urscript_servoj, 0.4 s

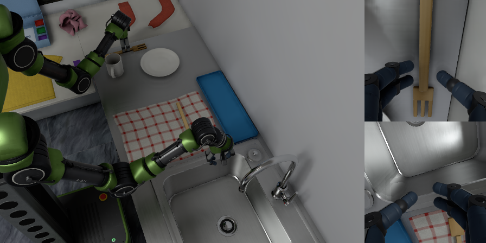R joints -1 30 91 -8 -81 -169, 686 -218 100, 0 0 -100, -98 18 0, 21, tips 0 -20 145, 12 19 146, -12 19 146. L joints 36 23 89 -30 -86 -133, 502 592 35, 0 0 -100, 3 100 0, 31, tips 0 25 145, 12 -24 146, -12 -24 147. Torso joints 659. Base. Camera 335 -793 1334, 18 53 -83, 94 -34 -1
servoj([-0.0259, 0.5169, 1.5830, -0.1318, -1.4088, -2.9565]) # right
rq_move(212) # right
set_thumb([0.000, -0.020, 0.145]) # right
set_index([0.012, 0.019, 0.146]) # right
set_middle([-0.012, 0.019, 0.146]) # right
servoj([0.6241, 0.4071, 1.5612, -0.5316, -1.5056, -2.3218]) # left
rq_move(192) # left
set_thumb([0.000, 0.025, 0.145]) # left
set_index([0.012, -0.024, 0.146]) # left
set_middle([-0.012, -0.024, 0.147]) # left
set_torso([0.659])
set_base([0.000, 0.000, 0.0000])

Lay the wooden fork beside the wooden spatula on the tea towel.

rq_move(211) # right
servoj([0.6210, 0.4030, 1.5562, -0.5472, -1.5145, -2.2784]) # left
set_thumb([0.000, 0.024, 0.145]) # left
set_index([0.012, -0.023, 0.146]) # left
set_middle([-0.012, -0.023, 0.146]) # left
set_base([0.000, 0.000, -0.0003])
